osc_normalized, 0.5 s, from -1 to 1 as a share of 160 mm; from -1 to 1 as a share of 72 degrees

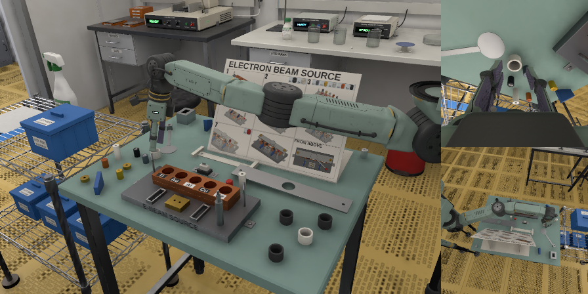R 955 178 58, 19 11 -97, -50 87 0, 46. Base. Camera 211 909 595, 49 -72 -49, -84 -54 -5

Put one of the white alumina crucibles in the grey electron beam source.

[0.005, 0.000, -0.101, -0.004, -0.005, 0.000, 0.24, 0.000, 0.000, 0.000]
